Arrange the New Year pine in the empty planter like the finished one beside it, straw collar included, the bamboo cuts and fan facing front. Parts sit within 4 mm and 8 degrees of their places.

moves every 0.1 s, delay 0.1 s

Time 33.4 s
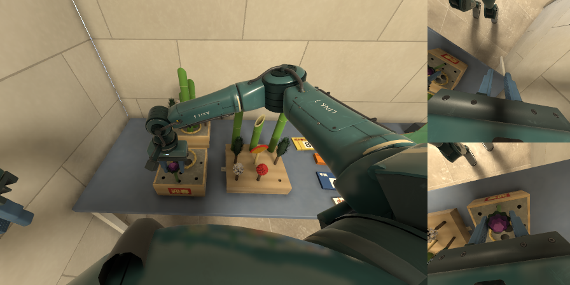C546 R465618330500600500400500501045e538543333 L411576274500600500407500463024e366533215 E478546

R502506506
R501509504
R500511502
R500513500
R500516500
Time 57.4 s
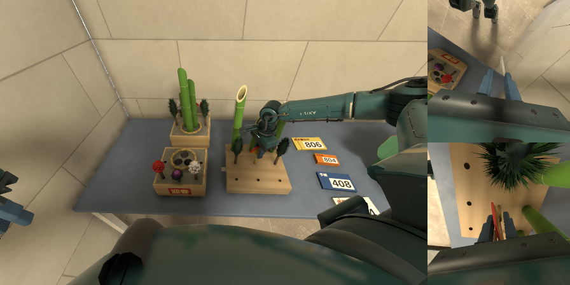C546 R547631359500600500469501595021e599543316 L411576274500600500407500463024e366533215 E478546

R500500500500500500497
R500500500500500500496
hold
R500500500500500500497
hold
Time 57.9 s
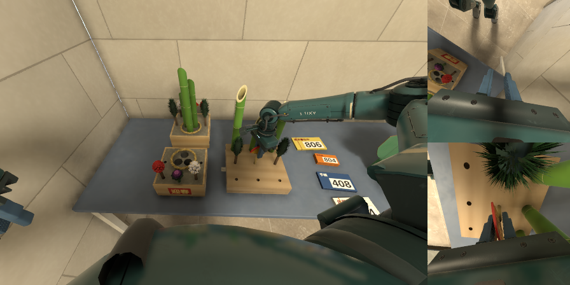C546 R547631359500600500469500595014e599543316 L411576274500600500407500463024e366533215 E478546

R500500500500500500497
hold
R500500500500500500497
hold
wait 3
R500489500
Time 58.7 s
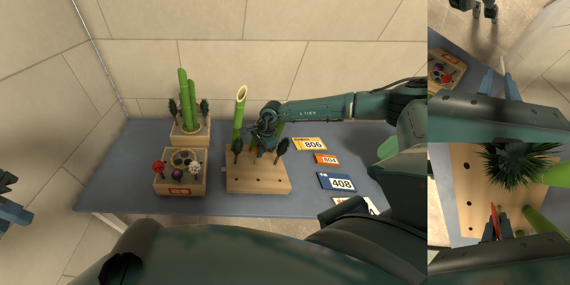C546 R547631359500600500469500595011e599543316 L411576274500600500407500463024e366533215 E478546

R500478500
R499470500e507487496
R498469497
R491474483500502500500
R482482469500504500500
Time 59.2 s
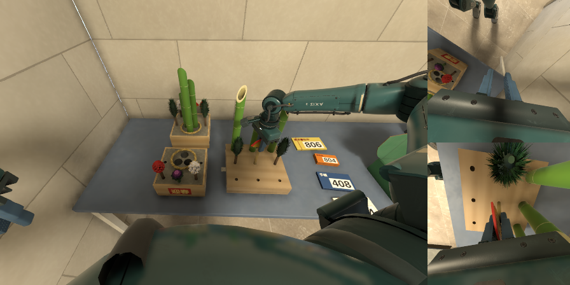C546 R547620359500600500469500595011e602538314 L411576274500600500407500463024e366533215 E478546

R471486465500505500500
R461488470500506500500
R454489479500506500500
R451489487499506500500e466492525
R450489495499506500500
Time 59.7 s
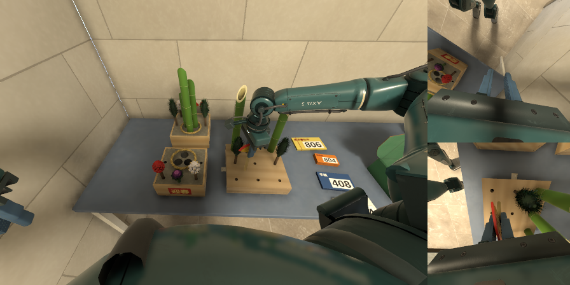C546 R530612344500600501478499598011e598537318 L411576274500600500407500463024e366533215 E478546

R449489501500506500500
R449491504500506500500
R449491505500506500500
R448492506500506501500
R448493506500506501500e450496511
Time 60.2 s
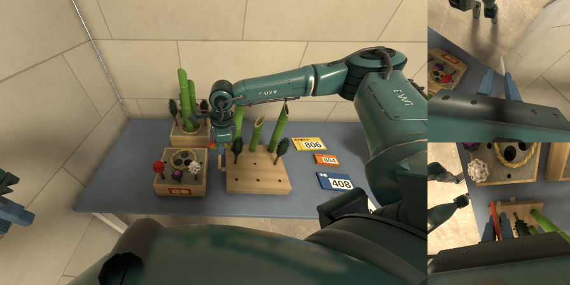C546 R502607344501600500490500599011e574534330 L411577274500600500407500463024e366533215 E478546

R448496503500506500500
R448498499501506500500
R452502493501506501500
R459505490501505501500
R471508490500503500500
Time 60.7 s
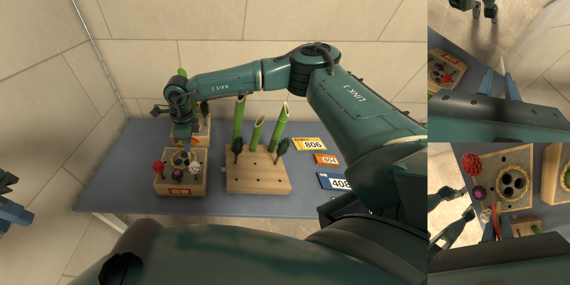C546 R474605344500600500501500600011e547534334 L411577274500600500407500463024e366533215 E478546

R482509493500502500500
R492506496
hold
R500500500
hold
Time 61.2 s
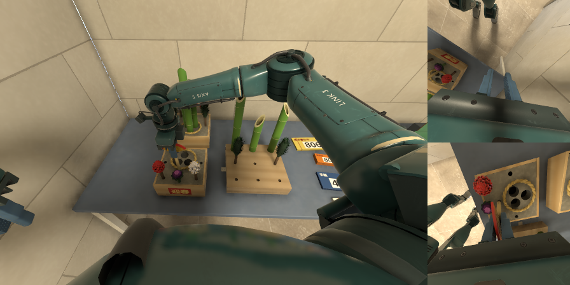C546 R465608341500600500505500600011e538536333 L411577274500600500407500463024e366533215 E478546

hold
R501504501500499501500
R502508501
R502509501
R500508501
R500508500
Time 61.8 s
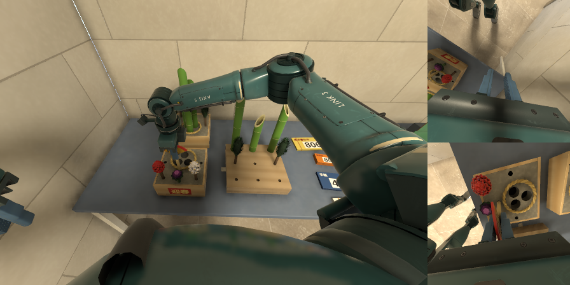C546 R466611341499600500504500600011e539538333 L411577274500600500407500463024e366533215 E478546

R500508500500500501500
R500508500
R500506500
R500504500
hold
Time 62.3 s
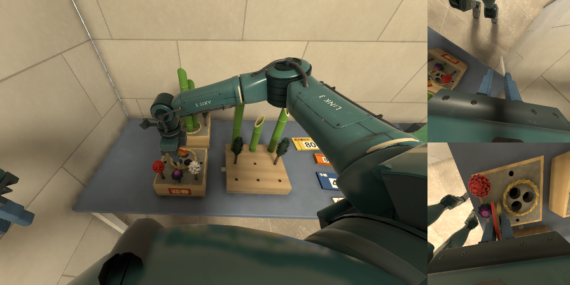C546 R466615341498600500504500600011e539540333 L411577274500600500407500463024e366533215 E478546

hold
hold
R499506499
R499513499499500499500
R500517500
R500515500
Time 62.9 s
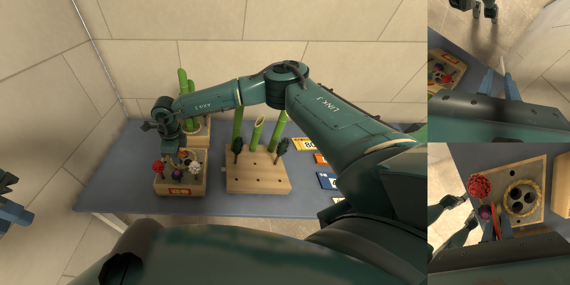C546 R465618341499600500504500600011e538542333 L411577274500600500407500463024e366533215 E478546

R500512499
R500508499
R500504500
hold
hold
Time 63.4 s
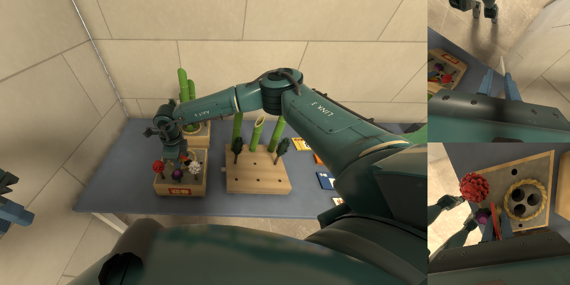C546 R466623341499600500504500600011e537545333 L411577274500600500407500463024e366533215 E478546

hold
R500500500500500500510
hold
hold
hold
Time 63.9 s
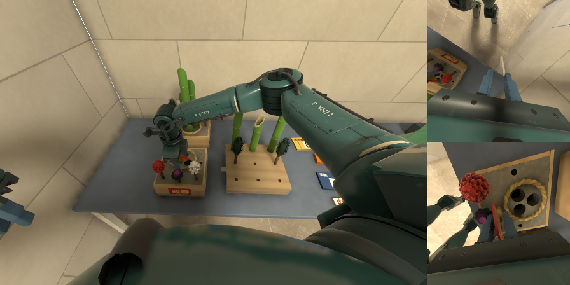C546 R466623341499600499504501600021e537545333 L411577274500600500407500463024e366533215 E478546

R500494500500500500516
R500484500
R500472500
R500464500
R506466501500497500500e509477501
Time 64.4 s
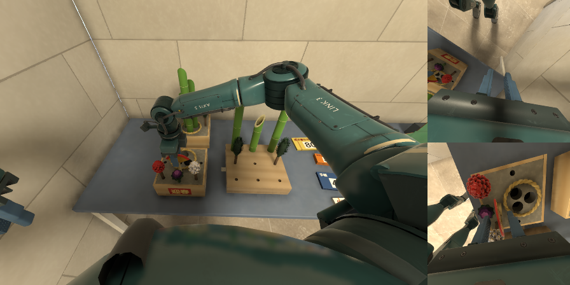C546 R466615341499600500504500600037e538541333 L411577274500600500407500463024e366533215 E478546

R515476503500493500500e515484502
R523487505500488499507e521492502
R525493507500484500500e524494501
R525495507500482500509e523498501
R523494508500481500500e523498500
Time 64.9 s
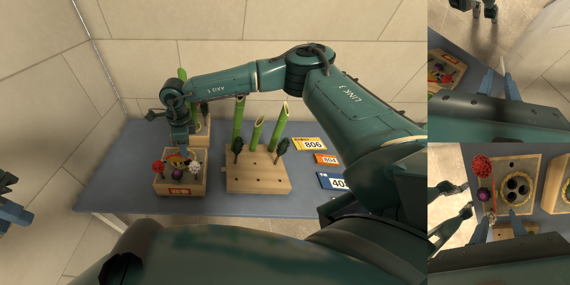C546 R475605343499600500484500599048e547533334 L411576274500600500407500463024e366533215 E478546

R523495507500481500505
R524496507500481500500
R524494508500481500504
R524495508500481499500
R523495508500481499505
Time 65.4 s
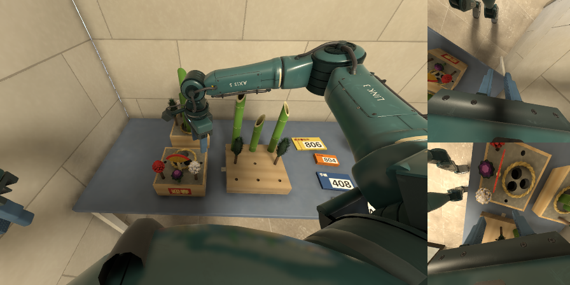C546 R488602347499600500450500587058e560533333 L411576274500600500407500463024e366533215 E478546

R523495507500482500500
R524495507500482500505
R524496507501481500500
R524496508501481500504
R524497508500481500500
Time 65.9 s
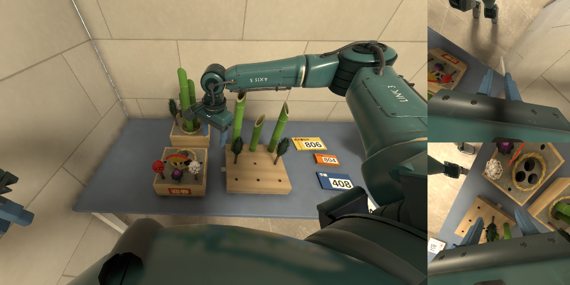C546 R501600351500600500423499564072e571532331 L411576274500600500407500463024e366533215 E478546

R524497508500481500500
R524498507500481499500
R523498508500481499500
R523498508500481500500e515498493
R523499509500482500500
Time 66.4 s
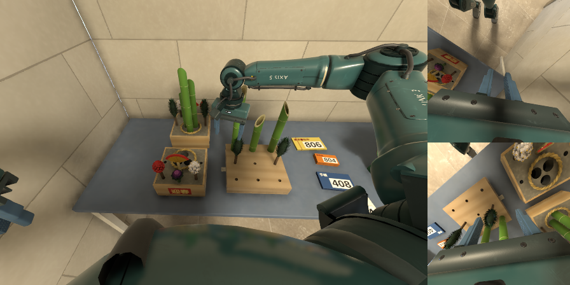C546 R514598355500600500406500534072e582533327 L411576274500600500407500463024e366533215 E478546

R523500509500482500500
R520502509500485500500
R516504508500491500500
R510504505
R505502502500499499500
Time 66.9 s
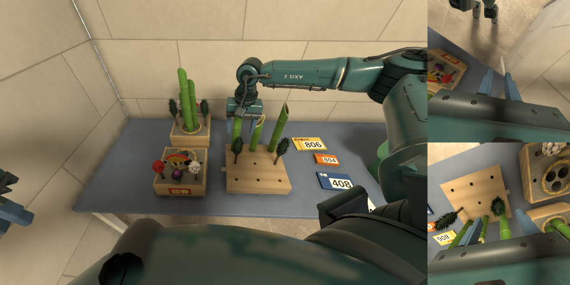C546 R524599360499600500400499509072e589533323 L411576274500600500407500463024e366533215 E478546

hold
hold
hold
hold
R499508501
R499516501500500501497
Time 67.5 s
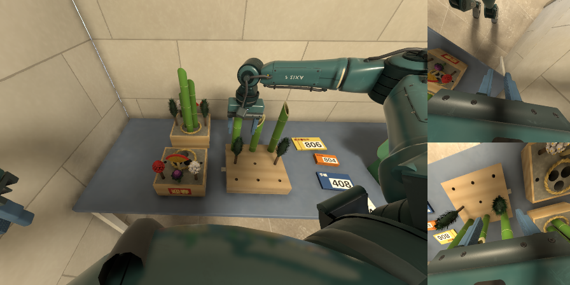C546 R525599360500600500400500509072e590533323 L411576274500600500407500463024e366533215 E478546

R500523500
R500526500500500500497
R500527499
R500527500
R500523500
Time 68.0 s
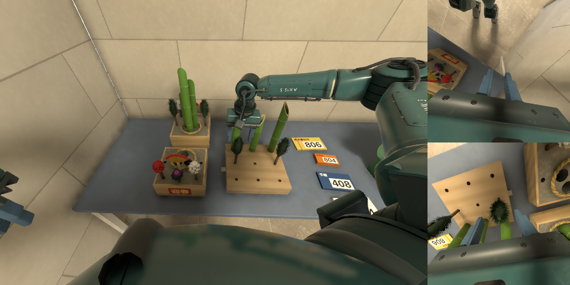C546 R525611360500600500400500509066e588538324 L411576274500600500407500463024e366533215 E478546

R500519500500500500497
R500514500e498503501
R500510500e498501501
R500505500e500499500
R500502500
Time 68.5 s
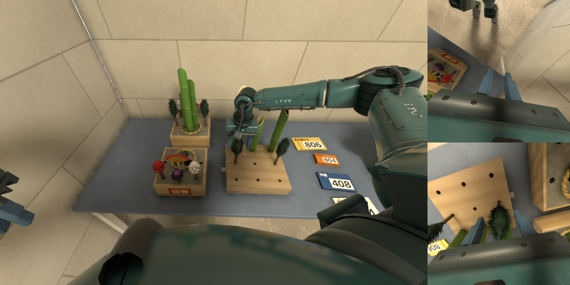C546 R525621360500600500400500509063e587541325 L411577274500600500407500463024e366533215 E478546

hold
R500499500500500500497
R500500500500500500496
hold
R500500500500500500497
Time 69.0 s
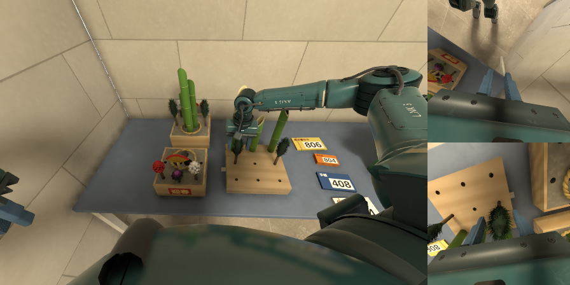C546 R525621360500600500400500509059e586541325 L411577274500600500407500463024e366533215 E478546

hold
R500500500500500500497
hold
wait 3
R500490500
R500479500
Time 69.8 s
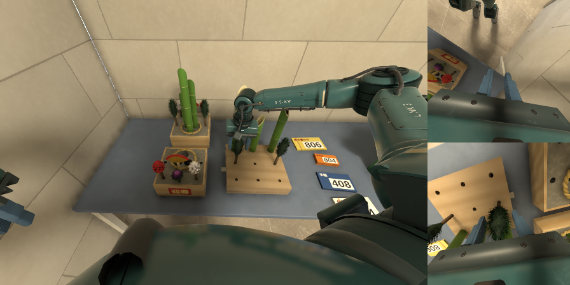C546 R525621360500600500400500509055e586541325 L411577274500600500407500463024e366533215 E478546

R500470500
R497468500
R481472500
R464479499
R453484499
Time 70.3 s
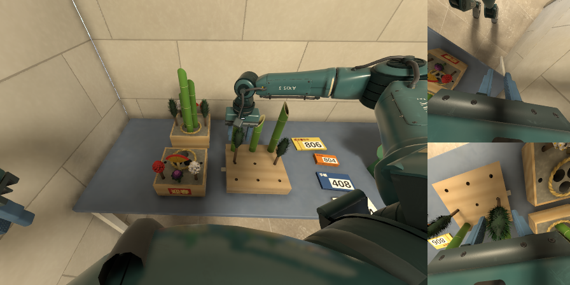C546 R521607360500600500400500509055e586536325 L411577274500600500407500463024e366533215 E478546

R450485499501501500500e459491515
R449485498
R450485498
R449487498
R448488497
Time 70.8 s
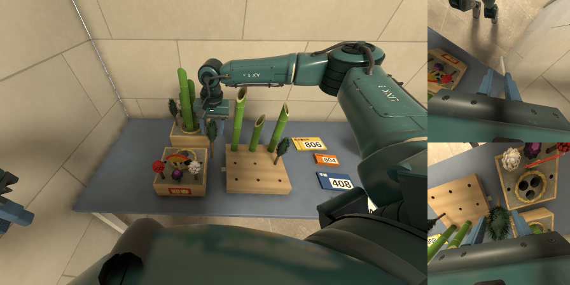C546 R495599359500600500400500510055e565532332 L411576274500600500407500463024e366533215 E478546

R448490497500501500500
R448492497
R449496496
R448499495
R451503495
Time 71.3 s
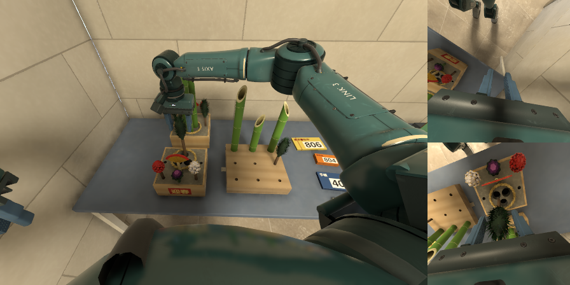C546 R467594357500600500401500511055e538532333 L411576274500600500407500463024e366533215 E478546

R457506495
R469509497501500501500
R480511498
R492507500
R498502501
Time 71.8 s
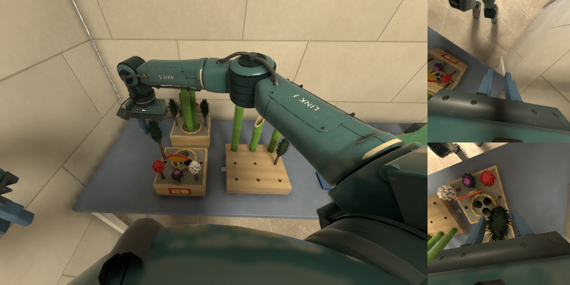C546 R447598355500600500401500511055e517536327 L411577274500600500407500463024e366533215 E478546

hold
hold
hold
R501505500
R501510500
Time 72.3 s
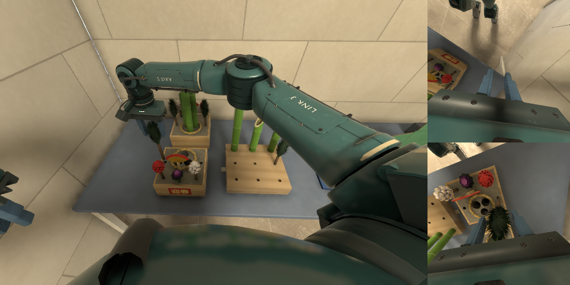C546 R447598355500600500401500511055e516536326 L411576274500600500407500463024e366533215 E478546

R501512500499500499500
R500511500
R500513500
R500516500
R500520500
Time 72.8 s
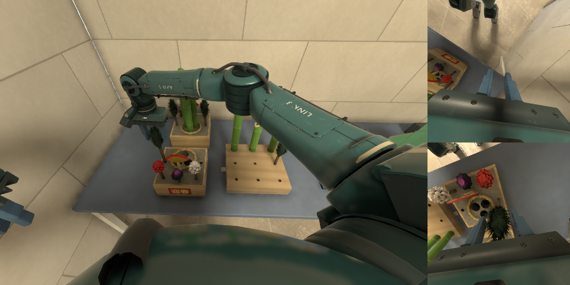C546 R447605355501600499401501511055e515540326 L411576274500600500407500463024e366533215 E478546

R500520501
R500517500
R500512500
hold
hold
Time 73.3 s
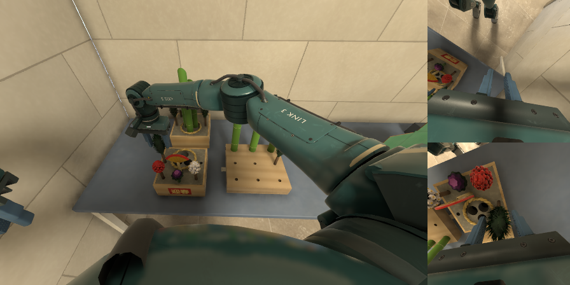C546 R447613356500600500401500511056e514545325 L411576274500600500407500463024e366533215 E478546

hold
R500502500500500500510
hold
R500501500
hold
R500493500500500500515
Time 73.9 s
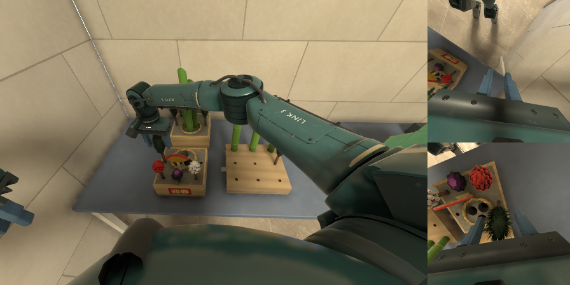C546 R447614355500600500401500511065e514545325 L411577274500600500407500463024e366533215 E478546

R500483500
R500472500500500500508
R500464499
R503461500
R508461501e511476504
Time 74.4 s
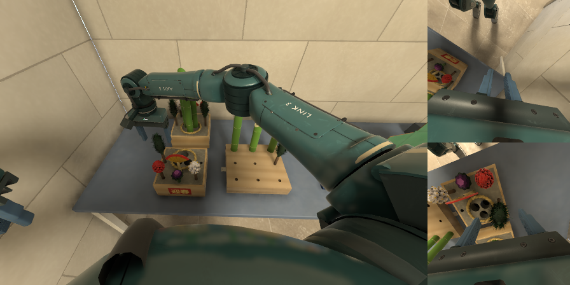C546 R447603355500600500401500511082e515539326 L411576274500600500407500463024e366533215 E478546

R521469501e525477509
R539481501
R552492501500500500497
R556497501500500500496
R555501501
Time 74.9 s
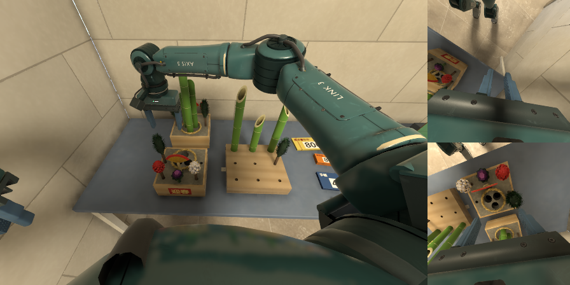C546 R462589356500600500401500511079e533529332 L411577274500600500407500463024e366533215 E478546

R555503501499500500500
R555504501
R555504501
R555505501500500499497
R555506501500499499496
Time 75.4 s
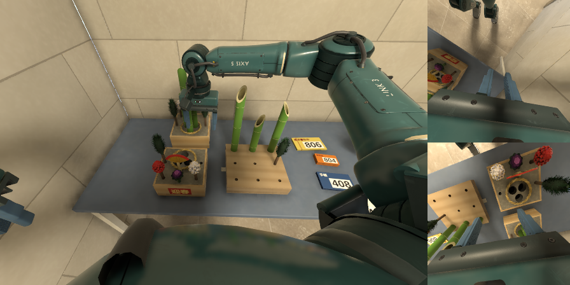C546 R491590356500600500401500510078e563529332 L411577274500600500407500463024e366533215 E478546

R554506501e546501485
R554506502499500500500
R553506502
R554506501
R554506501
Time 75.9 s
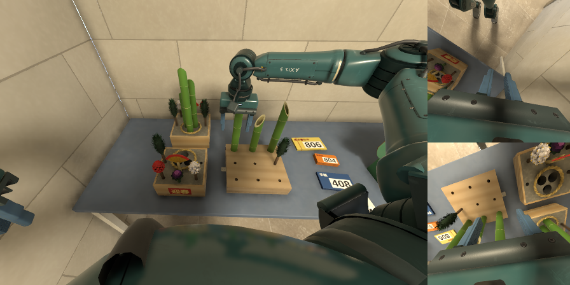C546 R521594357500600500400500510074e588531323 L411577274500600500407500463024e366533215 E478546

R554505502500499500497
R554505502
R554505501
R552504501
R549504502
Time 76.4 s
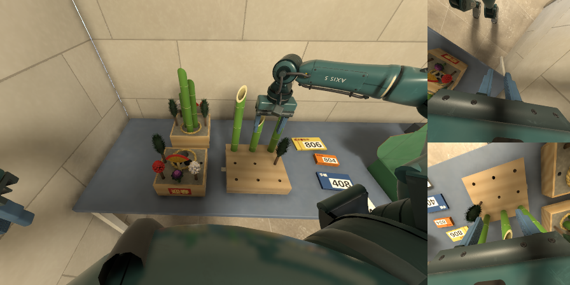C546 R551596357499600500400499509071e608536308 L411577274500600500407500463024e366533215 E478546

R541505502
R529506501
R517505501
hold
hold
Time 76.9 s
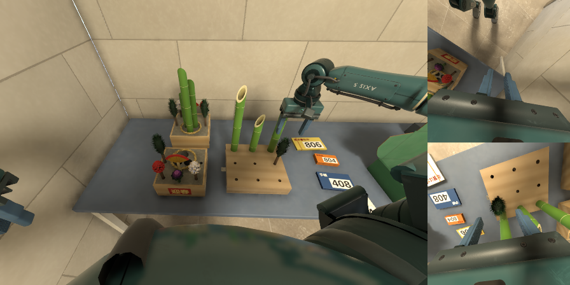C546 R570599358499600500400499509071e615538298 L411577274500600500407500463024e366533215 E478546

hold
R500500500
hold
hold
R499508500
R499516500
